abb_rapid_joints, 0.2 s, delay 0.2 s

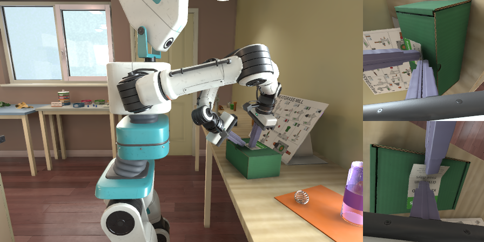R joints 105 17 -114 81 -57 59 43, 495 13 109, -6 34 -94, -16 93 34, 0. L joints 104 -14 -118 105 65 -104 47, 446 11 116, 73 39 -56, -57 -10 -82, 0. Torso joints 383. Base. Camera 135 -845 420, 6 97 -23, 100 -6 0
T_ROB_R: MoveAbsJ [105.4,16.7,-114.0,81.3,-56.7,59.0,43.2], vmax, fine, tool0;
T_ROB_R: g_MoveTo 0.0;
T_ROB_L: MoveAbsJ [104.2,-13.9,-117.5,105.0,64.9,-104.1,47.2], vmax, fine, tool0;
T_ROB_L: g_MoveTo 0.0;
Set_torso [383.3];
Set_base [0.0,0.0,0.0];

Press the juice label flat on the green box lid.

T_ROB_R: MoveAbsJ [105.1,16.5,-114.2,81.1,-56.8,58.9,43.0], vmax, fine, tool0;
T_ROB_L: MoveAbsJ [104.3,-14.0,-117.5,105.1,64.9,-104.3,47.3], vmax, fine, tool0;
T_ROB_L: g_MoveTo 11.0;
